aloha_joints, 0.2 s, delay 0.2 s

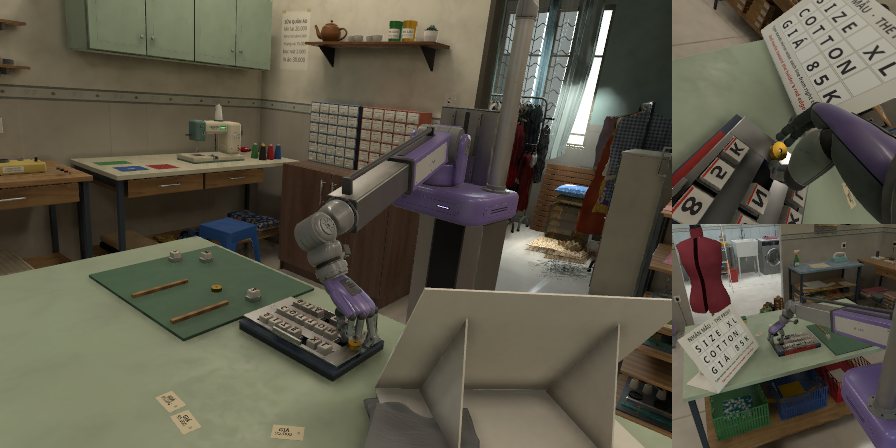R joints -16 79 269 37 -76 -91, 729 313 48, 1 -1 -100, -15 99 -1, 30, tips 14 25 121, 24 70 123, 6 70 123, -8 31 78, -18 32 70. Torso joints 668. Base. Camera 1357 857 518, -68 -68 -27, -72 69 8
[-0.283, 1.386, 0.269, 0.651, -1.333, -1.586, 0.32, 0.014, 0.025, 0.121, 0.024, 0.070, 0.123, 0.006, 0.070, 0.123, -0.008, 0.031, 0.078, -0.018, 0.032, 0.070, 0.668, 0.000, 0.000, 0.000]

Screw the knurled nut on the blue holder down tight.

[-0.300, 1.398, 0.327, 0.598, -1.652, -1.980, 0.24, 0.015, 0.029, 0.121, 0.024, 0.067, 0.123, 0.006, 0.065, 0.123, -0.008, 0.031, 0.077, -0.018, 0.033, 0.070, 0.668, 0.000, 0.000, 0.000]
